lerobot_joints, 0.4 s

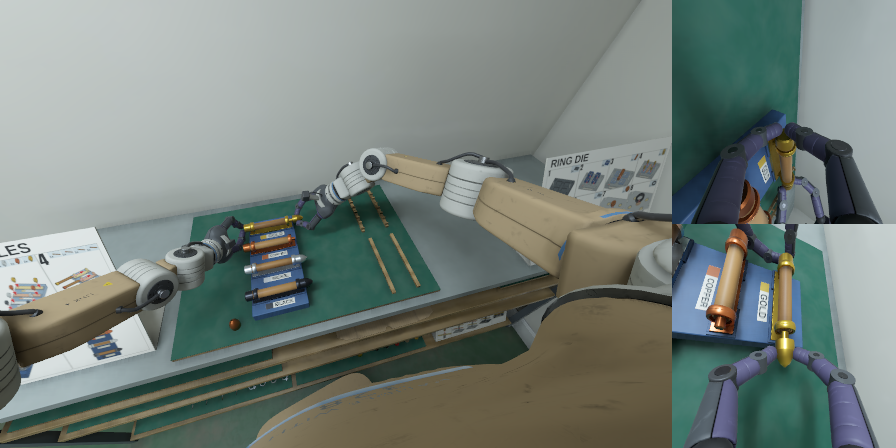R joints 63 26 -72 54 -42 4 109, 585 -153 870, 41 57 -71, 91 -19 37, 15, tips 0 -15 145, 0 16 146. L joints 69 7 -113 56 1 -20 -73, 616 15 866, 72 -45 -52, 54 -11 84, 2, tips 0 9 145, 0 -10 147. Torso joints 545. Base. Head -26 49. Camera 91 -35 1411, 59 -29 -75, -44 -90 0
{"right_j1.pos": 63.1, "right_j2.pos": 26.0, "right_j3.pos": -72.0, "right_j4.pos": 53.7, "right_j5.pos": -42.3, "right_j6.pos": 4.4, "right_j7.pos": 109.5, "right_grip.pos": 12, "right_thumb_x.pos": 0.0, "right_thumb_y.pos": -15.2, "right_thumb_z.pos": 145.1, "right_index_x.pos": 0.0, "right_index_y.pos": 16.5, "right_index_z.pos": 146.0, "left_j1.pos": 68.6, "left_j2.pos": 7.0, "left_j3.pos": -112.9, "left_j4.pos": 55.9, "left_j5.pos": 1.5, "left_j6.pos": -19.6, "left_j7.pos": -72.5, "left_grip.pos": 2, "left_thumb_x.pos": 0.0, "left_thumb_y.pos": 8.9, "left_thumb_z.pos": 144.9, "left_index_x.pos": 0.0, "left_index_y.pos": -9.6, "left_index_z.pos": 147.0, "t1.pos": 544.6, "forward.pos": 0.0, "left.pos": 0.0, "turn_left.pos": 0.0, "pan.pos": -25.9, "tilt.pos": 48.7}

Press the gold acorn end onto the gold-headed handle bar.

{"right_j1.pos": 63.2, "right_j2.pos": 24.3, "right_j3.pos": -72.0, "right_j4.pos": 52.6, "right_j5.pos": -42.1, "right_j6.pos": 3.9, "right_j7.pos": 109.6, "right_grip.pos": 0, "right_thumb_x.pos": 0.0, "right_thumb_y.pos": 13.9, "right_thumb_z.pos": 129.1, "right_index_x.pos": 0.0, "right_index_y.pos": -25.4, "right_index_z.pos": 118.1, "left_j1.pos": 68.5, "left_j2.pos": 6.4, "left_j3.pos": -112.7, "left_j4.pos": 55.4, "left_j5.pos": 1.2, "left_j6.pos": -19.8, "left_j7.pos": -72.5, "left_grip.pos": 0, "left_thumb_x.pos": 0.0, "left_thumb_y.pos": 4.1, "left_thumb_z.pos": 142.8, "left_index_x.pos": 0.0, "left_index_y.pos": 2.7, "left_index_z.pos": 141.5, "t1.pos": 544.7, "forward.pos": 0.0, "left.pos": 0.0, "turn_left.pos": 0.0, "pan.pos": -25.8, "tilt.pos": 48.7}
